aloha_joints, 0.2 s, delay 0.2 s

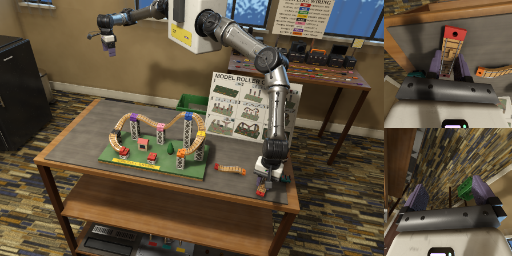R joints 35 66 -39 127 73 -100 50, 385 -340 207, 0 0 -100, 0 -100 0, 94. L joints 35 89 -94 55 133 -44 -22, 191 813 32, 0 0 -100, 50 -87 0, 29. Torso joints 420. Base. Camera 851 1215 782, -48 -66 -58, -83 55 6
[0.611, 1.547, -1.646, 0.965, 2.314, -0.771, -0.388, 0.31, 0.606, 1.152, -0.684, 2.222, 1.276, -1.748, 0.879, 1.00, 0.420, 0.000, 0.000, 0.000]

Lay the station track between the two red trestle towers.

[0.703, 1.669, -1.493, 1.286, 1.939, -0.857, -0.189, 0.00, 0.606, 1.152, -0.684, 2.222, 1.276, -1.748, 0.879, 1.00, 0.420, 0.000, 0.000, 0.000]
